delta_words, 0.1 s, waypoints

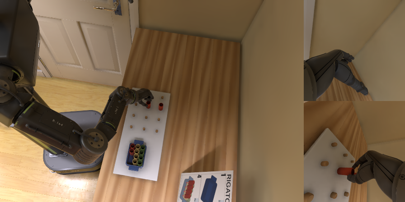R 4 1103 502, 44 86 -25, 53 -3 85, 10, tips 13 23 105, 13 55 105, 5 36 62, -8 33 55, -17 33 50. L -36 635 703, 79 34 -50, -47 -19 -87, 81, tips 13 10 103, 18 -89 104, 3 -89 105, -11 -90 102, -24 -88 86. Camera 1165, 2 91 42, 100 -2 0

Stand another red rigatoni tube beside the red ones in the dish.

R left 2 up 26 near 6 tipaway 0 close 10t501507498i501493498m500500498r500500499l500500499 L right 0 tipaway 0
